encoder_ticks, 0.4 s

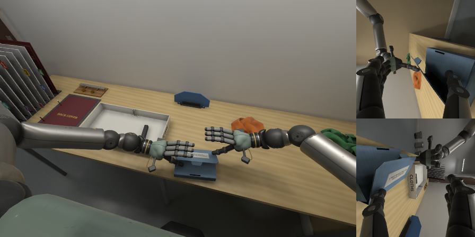R joints 49 46 -66 92 -48 35 33, 489 -36 149, -14 93 -33, -4 33 94, 126, tips 0 -75 145, 23 74 147, 0 74 147, -23 74 147. L joints 58 62 -105 109 0 31 46, 414 65 119, 6 -97 -23, -1 23 -97, 126, tips 0 75 145, 23 -74 147, 0 -74 146, -23 -74 147. Torso joints 775. Base. Camera 129 20 699, 64 16 -76, 25 -97 0
2610,2574,1292,3094,1505,2451,2424,126,0,-75,145,23,74,147,0,74,147,-23,74,147,2710,2755,857,3294,2044,2405,2569,126,0,75,145,23,-74,147,0,-74,146,-23,-74,147,775,0,0,2048

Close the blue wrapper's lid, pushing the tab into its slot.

2585,2585,1296,3096,1521,2472,2408,126,0,-76,145,23,73,147,0,73,147,-23,74,147,2706,2752,856,3286,2047,2407,2567,126,0,91,137,23,-74,147,0,-74,147,-23,-74,147,775,0,0,2048
